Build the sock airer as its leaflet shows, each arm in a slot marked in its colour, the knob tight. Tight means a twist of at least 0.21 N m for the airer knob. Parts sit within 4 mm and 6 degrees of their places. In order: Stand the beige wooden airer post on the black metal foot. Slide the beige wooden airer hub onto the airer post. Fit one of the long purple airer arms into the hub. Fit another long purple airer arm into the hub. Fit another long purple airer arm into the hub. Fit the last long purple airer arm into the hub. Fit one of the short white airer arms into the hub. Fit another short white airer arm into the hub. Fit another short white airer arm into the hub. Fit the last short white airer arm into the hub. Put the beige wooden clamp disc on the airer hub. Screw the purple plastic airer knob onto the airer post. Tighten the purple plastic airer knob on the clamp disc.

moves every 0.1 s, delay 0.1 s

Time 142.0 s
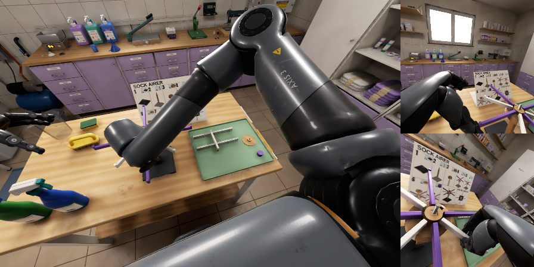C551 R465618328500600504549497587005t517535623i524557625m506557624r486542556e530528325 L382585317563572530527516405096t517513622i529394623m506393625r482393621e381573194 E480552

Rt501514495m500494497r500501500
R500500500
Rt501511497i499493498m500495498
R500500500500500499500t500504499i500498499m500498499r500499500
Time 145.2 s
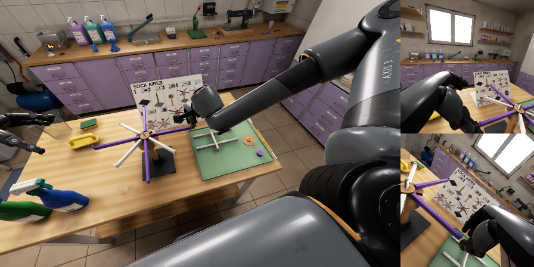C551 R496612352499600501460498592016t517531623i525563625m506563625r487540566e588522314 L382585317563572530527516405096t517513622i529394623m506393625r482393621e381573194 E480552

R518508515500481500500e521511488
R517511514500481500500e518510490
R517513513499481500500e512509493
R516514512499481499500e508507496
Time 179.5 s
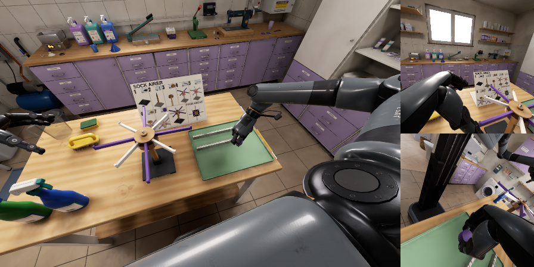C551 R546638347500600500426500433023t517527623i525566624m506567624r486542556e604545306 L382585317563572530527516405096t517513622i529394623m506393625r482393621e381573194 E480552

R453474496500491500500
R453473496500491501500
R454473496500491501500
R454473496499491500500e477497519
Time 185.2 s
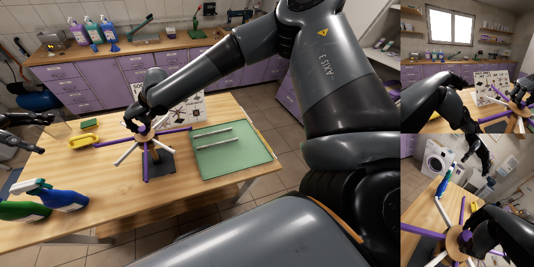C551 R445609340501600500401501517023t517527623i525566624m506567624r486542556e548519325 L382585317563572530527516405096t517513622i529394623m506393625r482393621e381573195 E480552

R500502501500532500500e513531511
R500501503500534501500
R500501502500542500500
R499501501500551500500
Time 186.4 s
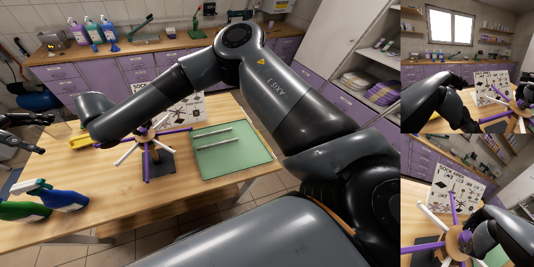C551 R445609340500600500546500589023t517527623i525566624m506567624r486542556e520534323 L382585317563572530527516405096t517513622i529394623m506393625r482393621e382573194 E480552

hold
hold
hold
hold
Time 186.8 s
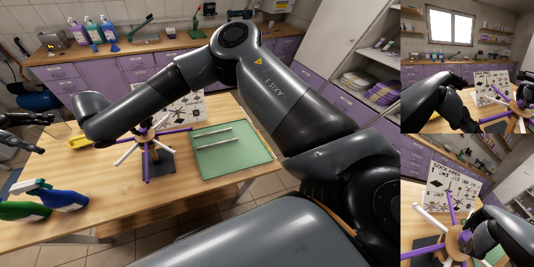C551 R445609340500600500547500588023t517527623i525566624m506567624r486542556e519532322 L382585317563572530527516405096t517513622i529394623m506393625r482393621e381573194 E480552

Rt501512498i500495499m500493498
R500501500499497500500t500503500i500499500m500498500
R501501500499491500500t500499500i500501500m500501500
R501501500500484499500t500499500i500502500m500502500
R501501500500469499500t500499500i500502500m500502500
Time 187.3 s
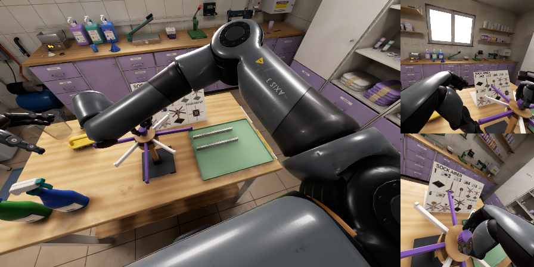C551 R445609340500600500539500592026t517525624i525567624m506568624r486542556e522532323 L382585317563572530527516405096t517513622i529394623m506393625r482393621e381573194 E480552

R500501500500455500500t500498500i500503500m500503500e536491510
R501501500499449500500t500493499i501506500m500507500r500499502
R502500500499447500500t500493499m500506500r500499505e546495509
R502499501500447501500t500495500m500504500r500500506
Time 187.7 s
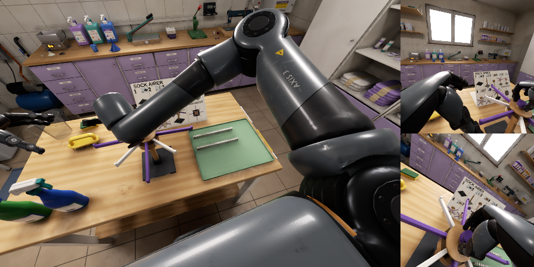C551 R445609340501600499467501594038t517520623i526573624m506574625r487541558e538529327 L382585317563572530527516405096t517513622i529394623m506393625r482393621e381573194 E480552

R500499501500447501500t500499500i500502500r500499506e539497503
R500500501500447500500r500499505
R499500501500449500500r500499504e513483495
R499499501499458501500
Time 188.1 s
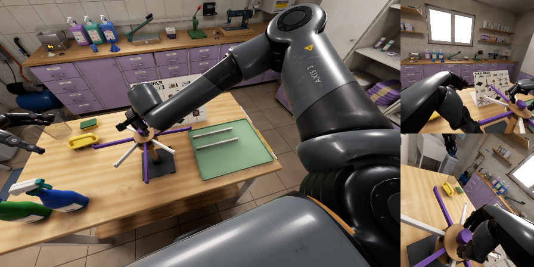C551 R445610340502600500411502545040t517518623i526575624m506575625r487540565e549525327 L382585317563572530527516405096t517513622i529394623m506393625r482393621e381573194 E480552

R499497502500467501500
R499498502500472501500r500500501e496496499
R499499501500473501500e505521507
R500500500500470500500e511546513
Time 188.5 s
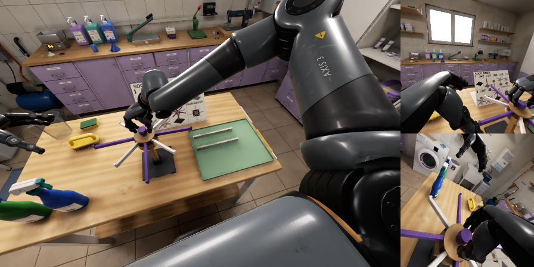C551 R445609341501600500400501507040t517518623i526575624m506575625r487540566e549525327 L382585317563572530527516405096t517513622i529394623m506393625r482393621e381573195 E480552

R501500501500467500500e506558513
R501499501500463500500e496554508
R500500500500457500500
R499500499500451500500
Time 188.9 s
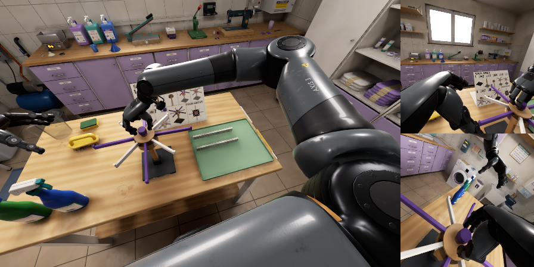C551 R445609340501600500410500457040t517518623i526575624m506575625r487540567e547546330 L382585317563572530527516405096t517513622i529394623m506393625r482393621e381573194 E480552

R498499498500448500500
R498499498500449500500
R499500499501455500500e450503486
R500500499501465500500
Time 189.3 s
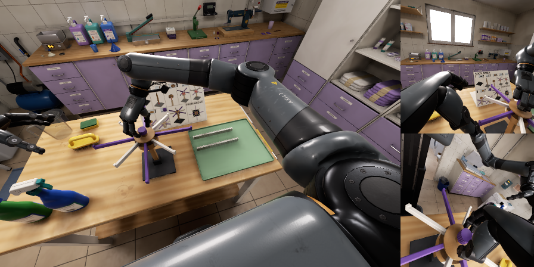C551 R445609340500600499462499407040t517518623i526575624m506575625r487540567e527553327 L382585317563572530527516405096t517513622i529394623m506393625r482393621e381573194 E480552

R501499500501481499500
R501499500501493499500
hold
hold
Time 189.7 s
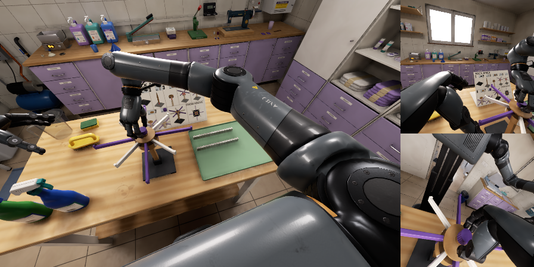C551 R445609340500600499486499401040t517518623i526575624m506575625r487540567e521553325 L382585317563572530527516405096t517513622i529394623m506393625r482393621e381573194 E480552

hold
hold
R500500499501501500500t500503500i500497500m500497500
R501499498t500505500i500496500m500495500
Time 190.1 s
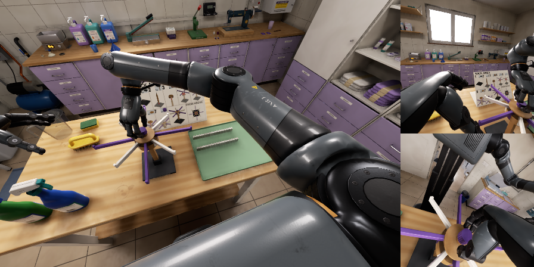C551 R445609340500600499486499401040t517518623i526575624m506575625r487540567e521553325 L382585317563572530527516405096t517513622i529394623m506393625r482393621e381573194 E480552

Ri500496500m500495500
Rt500504500i500496500m500495500
R501500500500501500500t500503500i500496500m500495500
R500500500500503500500t500503500i500496500m500495500
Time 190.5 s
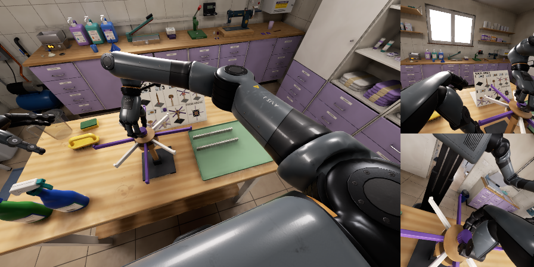C551 R445609340500600500485500401030t517523623i526570624m506569625r487540567e522553325 L382585317563572530527516405096t517513622i529394623m506393625r482393621e381573194 E480552

R500500500500507500500t500503500i500496500m500495500
R500500500500513500500t500499500i500498500m500500499
R501500501500523500500t501512498i500495499m500495498r500500499e526496509
R501500501500534500500t503525492i499490497m500489495r500500497
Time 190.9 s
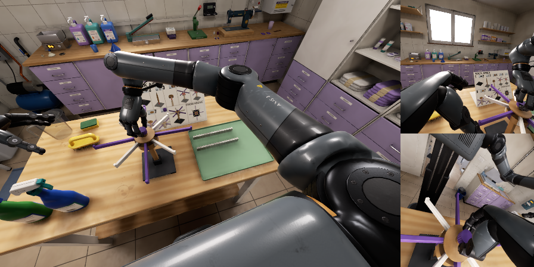C551 R445609340500600500471500404027t516523624i525567625m506566624r487540567e529552327 L382585317563572530527516405096t517513622i529394623m506393625r482393621e381574194 E480552

R501499501500544500500t504535487i499485495m500484493
R501500500500550501500t504532488i499485495r500500497e550485508
R501499500500551501500t505532487i499483494m500483493r500500497
R500499499501549501500r500500497e530456498
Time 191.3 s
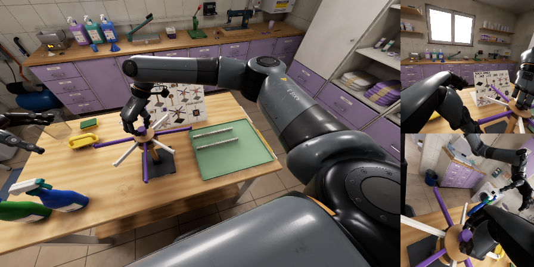C551 R445609340501600501418501442022t516527623i525566624m506565624r487541563e547546330 L382585317563572530527516405096t517513622i529394623m506393625r482393621e381573194 E480552

R499500498500542501500r500500497e511443493
R500500499500533501500r500500497e498442488
R500500500500528500500
R501500501500527500500t505531488i499484495r500501497e495473491
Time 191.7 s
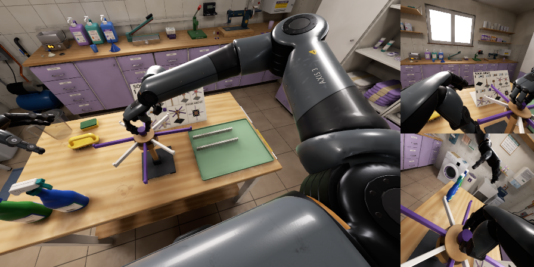C551 R445609340501600501400501501022t516527623i525566624m506565624r487541559e549523327 L382585317563572530527516405096t517513622i529394623m506393625r482393621e381573194 E480552

R501500500500528500500t504524492i499487496m500487495
R501500500500531500500t504522493i499488497r500501498
R501500500500533501500t504526491i499487496m500486495r500501499
R500500500500537501500t505531488i499484495m500484493r500501499
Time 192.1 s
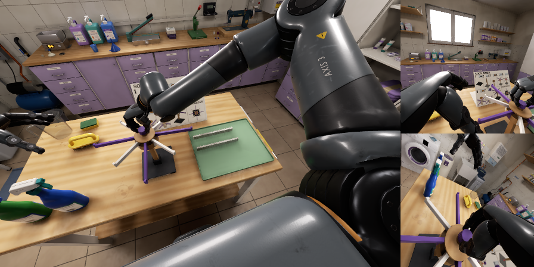C551 R445609340501600501408501538023t517527623i525567624m506565624r487542557e549524326 L382585317563572530527516405096t517513622i529394623m506393625r482393621e381573194 E480552

R499500500500545501500t505532487i499483494m500483493e485510503
R499500499500552501500
R499500499500555500500e461503497
R499500499500556500500
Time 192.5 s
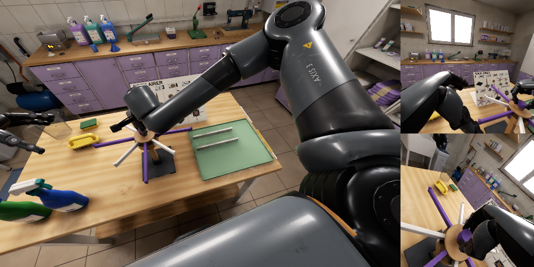C551 R445609340500600500462500592022t517527623i525566624m506565624r486543556e539527327 L382585317563572530527516405096t517513622i529394623m506393625r482393621e381573194 E480552

R500500499500555500500e452504490
R500500499500552500500
R500499499500544499500
R501499499499532499500
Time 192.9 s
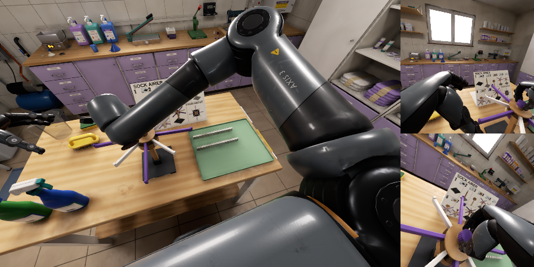C551 R445609340499600501527499596022t517527623i525566624m506565624r486543556e522530323 L382585317563572530527516405096t517513622i529394623m506393625r482393621e381573194 E480552

R501499499499516500500
R501499499500505500500
hold
Rt504531488i499484495m500484493
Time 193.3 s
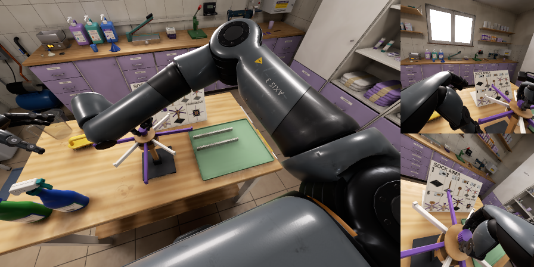C551 R445609339500600501547499588022t517527623i525566624m506565624r486543556e519532322 L382585317563572530527516405096t517513622i529394623m506393625r482393621e381573194 E480552

R500499500t503523492i499487496m500487495r500501500
Rt503522493i499488497m500488495
hold
R500499500t503523493
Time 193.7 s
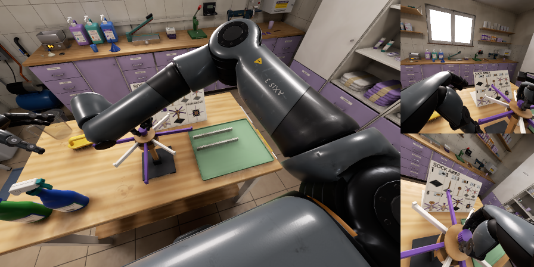C551 R445609339500600501547499588023t517527623i525566625m506565624r486543556e519532322 L382585317563572530527516405096t517513622i529394623m506393625r482393621e381573194 E480552

hold
R500499500
hold
Rt503520494i499490497m500490496
R501499500500499500500t501508498i500496499m500496499
R501499500500498500500t500499500i500501500m500501500
R501499499500493500500t500499500i500501500
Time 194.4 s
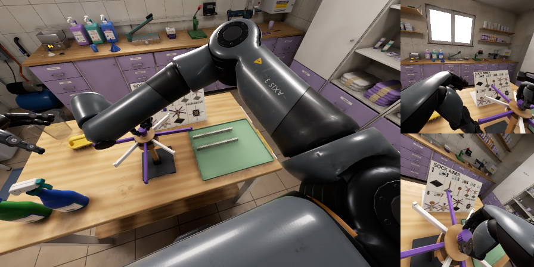C551 R445609340500600501546499589025t517525623i525567625m506566625r486543556e520532322 L382585317563572530527516405096t517513622i529394623m506393625r482393621e381573194 E480552

R500499499500486500500t500499500i500502500m500502500
R500499500500473500500t500498500i500502500m500502500e519489505
R501500500500458500500t500496500i500504500m500505500
R501500500500450500500t499493500i501507500m500509500r500498504
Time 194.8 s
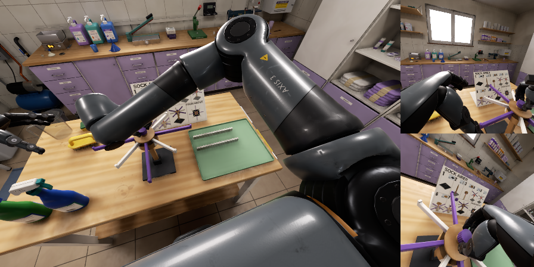C551 R445608340500600501518499598029t517523623i526570625m506568625r486543556e528528325 L382585317563572530527516405096t517513622i529394623m506393625r482393621e382573194 E480552

R501501500500448500500t500495500i500505500r500497506e544494509
R501501501499447500500m500504500r500499506
R501500501499447500500r500499506e540498504
R500500501500448500500r500499505
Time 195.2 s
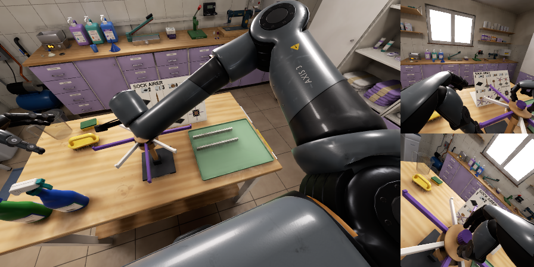C551 R445609340501600500444500583041t517518623i526575625m506576625r487541562e545527327 L382585317563572530527516405096t517513622i529394623m506393625r482393621e381573194 E480552

R500501500500449500500e517487496
R500501501499457500500
R499498502499468501500e492477491
R499499501499474501500
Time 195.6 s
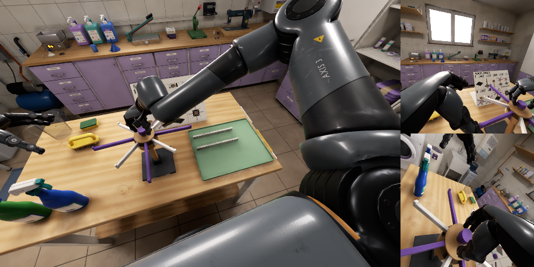C551 R445609340501600501404501529041t517518623i526575625m506576625r487540566e547519325 L382585317563572530527516405096t517513622i529394623m506393625r482393621e381573194 E480552

R499499501500476500500e499507503
R499500500501473500500e511537514
R501500501500469500500e513556517
R502500502500467500500e505558513
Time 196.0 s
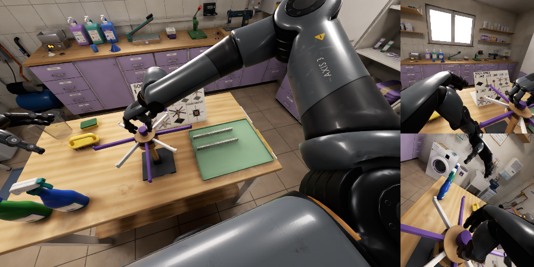C551 R445609340500600501400501491041t517518623i526575625m506576625r487540566e550531329 L382585317563572530527516405096t517513622i529394623m506393625r482393621e382573195 E480552

R501500501500462500500
R499500500500455499500
R498499498500449499500
R498500498500447500500e450516493
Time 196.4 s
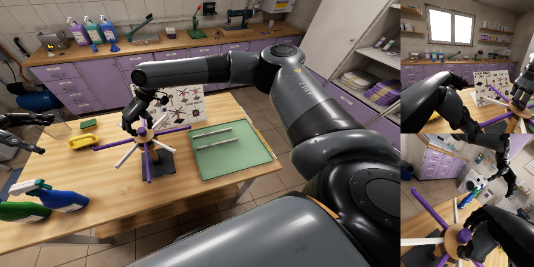C551 R445609340501600500423501436041t517518623i526575625m506576625r487540566e540548330 L382585317563572530527516405096t517513622i529394623m506393625r482393621e381573194 E480552

R499500499500451500500
R500499499501459499500
R501500499501471499500
hold
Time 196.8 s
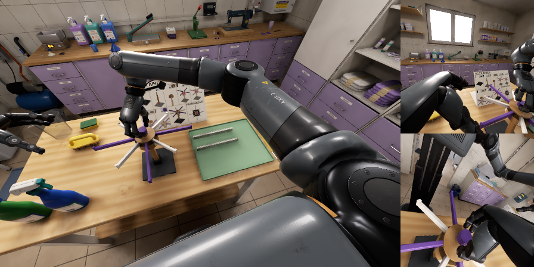C551 R445609339500600499479499402041t517518623i526575625m506576625r487540566e523551325 L382585317563572530527516405096t517513622i529394623m506393625r482393621e382573194 E480552

R500499500501497499500
hold
R501500501501500500500
hold
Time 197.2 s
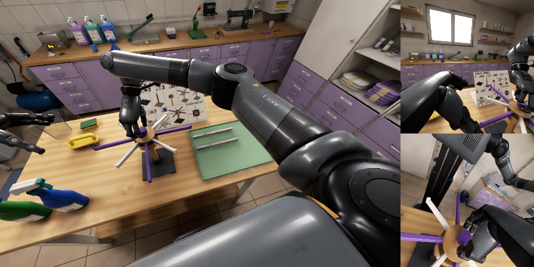C551 R445609340500600500485500401041t517518623i526575625m506576625r487540566e521551325 L382585317563572530527516405096t517513622i529394623m506393625r482393621e381573194 E480552

hold
R500501500t500505500i499494500m500495500
hold
Rm500495500
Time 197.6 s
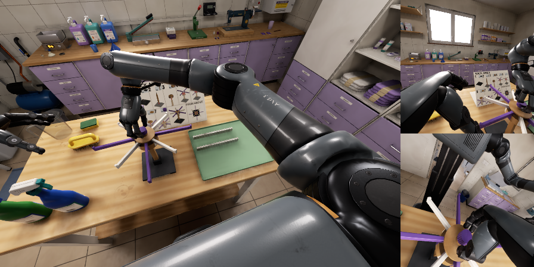C551 R445609340500600500485500401037t517520623i526572625m506573625r487540566e522551325 L382585317563572530527516405096t517513622i529394623m506393625r482393621e381573194 E480552

R501500500t500504500i499494500m500495500
R501500500500501500500t500504500i499494500m500495500
R500500500500503500500i499494500m500495500
R500500500500508500500t500499500i500500499m500495500
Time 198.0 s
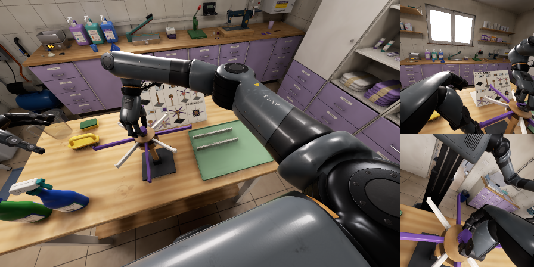C551 R445609340500600500484500401027t517523624i525567625m506567625r487540566e522551325 L382585317563572530527516405096t517513622i529394623m506393625r482393621e381573194 E480552

R501500500500513500500i500500499m500495500e516496506
R501500501500523500500t501508499i499494499m500497499
R500500501500533500500t502522494i499487497m500493496r500501498
R501500501500544501500t503530491i499484496m500490495r500500497e547491511
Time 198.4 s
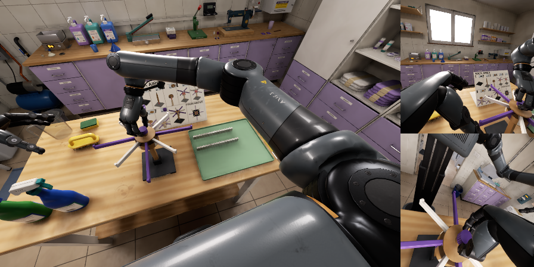C551 R445609340501600501459501409025t516523624i525566625m506564625r487540566e533550329 L382585317563572530527516405096t517513622i529394623m506393625r482393621e381573194 E480552

R501500501500551501500t504531489i499483494m500488494
R501500500500550501500t505533488i498481493m500487494r500500497e542475503
R501500500500546501500t506534487i498480493m500486494r500500497e530463498
R500500500500541501500
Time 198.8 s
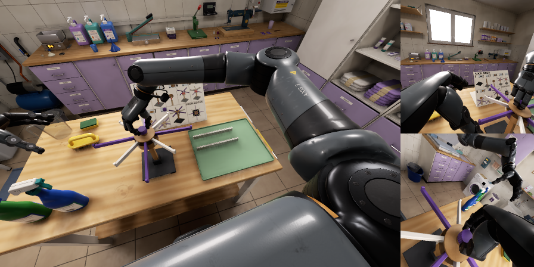C551 R445609340501600501410501457023t515525623i525565625m506564624r487540563e549539330 L382584317563572530527516405096t517513622i529394623m506393625r482393621e381573194 E480552

R500500499500534501500r500500497
R500500499500529500500
R500500500500528500500e494470492
R501501500500530500500t507533487r500501498
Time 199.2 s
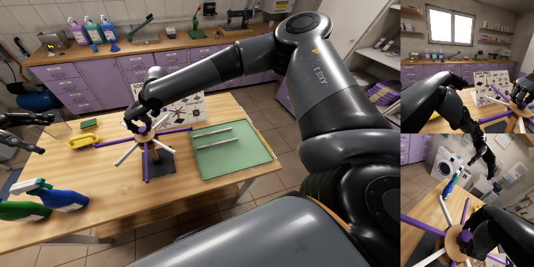C551 R445609340501600500400501506022t515526623i525565625m506564624r487540559e551526327 L382585317563572530527516405096t517513622i529394623m506393625r482393621e381573194 E480552

R501501499500532500500
R501500500500534501500
R500500501500539501500t507533487r500501498e493511503
R500500500500547500500
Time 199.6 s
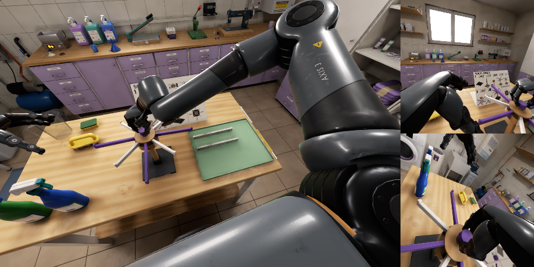C551 R445609340500600500418500558022t516526623i525565625m506564624r487542558e550528328 L382585317563572530527516405096t517513622i529394623m506393625r482393621e381573194 E480552

R499500499500553500500
R499500498500555500500e460504497
R499500499500555500500
R500500499500555500500e453506491
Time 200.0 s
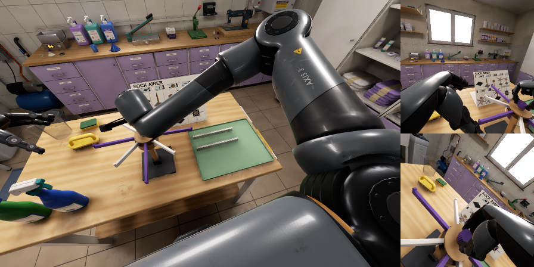C551 R445609340500600500473500596022t516526623i525566625m506564624r487542556e535530327 L382585317563572530527516405096t517513622i529394623m506393625r482393621e381573194 E480552

R501500499500552499500
R501500499500543499500
R500499499500530499500
R500499499499515499500
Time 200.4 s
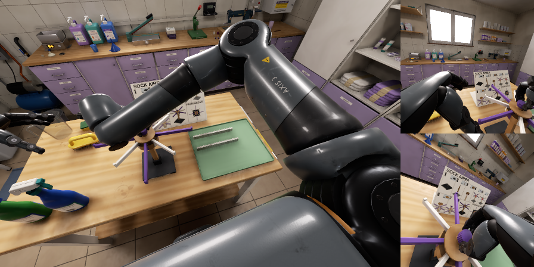C551 R445609340500600501540499592022t516526623i525566625m506564624r487542556e521534323 L382585317563572530527516405096t517513622i529394623m506393625r482393621e381573194 E480552

hold
R501499499500501500500
Rt507533488i498479492r500501500
hold
